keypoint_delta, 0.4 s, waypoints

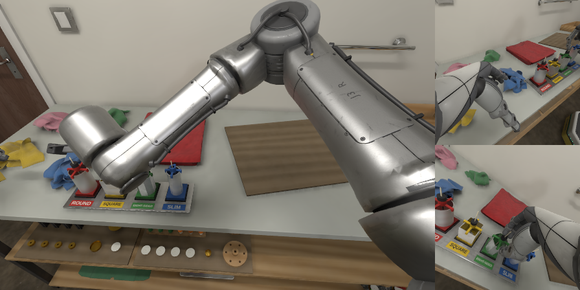R -218 396 375, -6 100 4, 4 -4 100, 30, tips 15 28 134, 25 73 136, 7 75 137, -11 43 71. L -621 390 354, 48 87 -15, -30 0 -96, 104, tips 9 10 133, 25 -112 135, 7 -113 135, -11 -113 131. Base. Head -15 40. Camera 537, 0 64 77, 100 0 0

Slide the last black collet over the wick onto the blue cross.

R500488500499500493499500507t499495500i500505500m500504498r500500500 L500500500 B500500500
